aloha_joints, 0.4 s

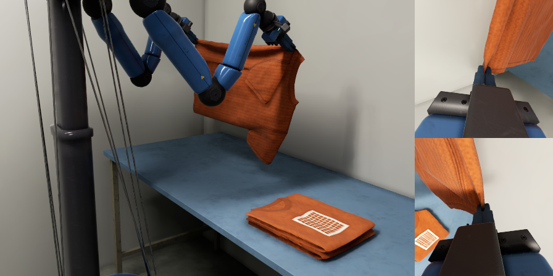R joints 19 30 130 15 -108 -97, 594 -335 1359, 79 -1 -62, 62 0 79, 5. L joints 14 29 131 12 -109 -95, 595 301 1359, 79 0 -62, -62 0 -79, 5. Torso joints 845. Base. Camera -549 -1452 1435, 55 79 -26, 82 -57 1
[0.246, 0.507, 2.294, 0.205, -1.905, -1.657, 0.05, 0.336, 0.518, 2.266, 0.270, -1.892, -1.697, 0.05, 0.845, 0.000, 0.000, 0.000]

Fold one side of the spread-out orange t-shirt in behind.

[0.247, 0.507, 2.295, 0.204, -1.905, -1.658, 0.07, 0.336, 0.517, 2.268, 0.270, -1.891, -1.697, 0.04, 0.845, 0.000, 0.000, 0.000]
